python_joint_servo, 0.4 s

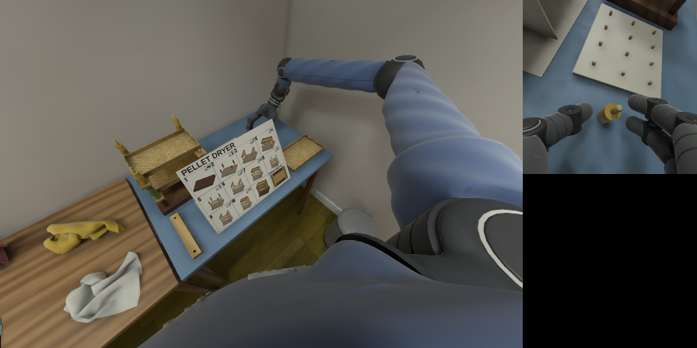R joints 85 44 -98 75 -66 35 86, 853 -249 842, -16 59 -79, 80 55 24, 44, tips 0 -34 177, 15 33 178, -15 32 178. Torso joints 675. Base. Camera 128 -32 1482, 57 -20 -80, -33 -94 0
arm.servo_j([1.488, 0.761, -1.716, 1.305, -1.150, 0.615, 1.509])
arm.gripper.move(0.044)
arm.move_thumb(0.000, -0.034, 0.177)
arm.move_index(0.015, 0.033, 0.178)
arm.move_middle(-0.015, 0.032, 0.178)
torso.move(0.675)
base.move(0.000, 0.000, 0.000)

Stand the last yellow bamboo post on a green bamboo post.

arm.servo_j([1.594, 0.722, -1.804, 1.422, -1.198, 0.381, 1.498])
arm.gripper.move(0.042)
arm.move_thumb(0.000, -0.033, 0.177)
arm.move_index(0.015, 0.032, 0.178)
arm.move_middle(-0.015, 0.031, 0.178)
torso.move(0.672)
